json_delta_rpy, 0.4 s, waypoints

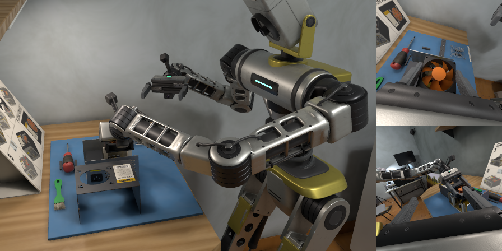R 285 -284 208, 60 80 -7, 80 -60 -4, 110. L 454 -217 122, -13 -81 -58, -99 15 0, 79. Base. Camera 740 802 612, -42 -82 -40, -90 44 2

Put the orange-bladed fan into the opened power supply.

{"right": {"position": {"x": -0.1, "y": 0.1, "z": 0.1}}, "left": {"position": {"x": -0.7, "y": 0.2, "z": -4.8}, "rotation": {"roll": 0.0, "pitch": 0.0, "yaw": -0.5}, "grip": 0.63}}
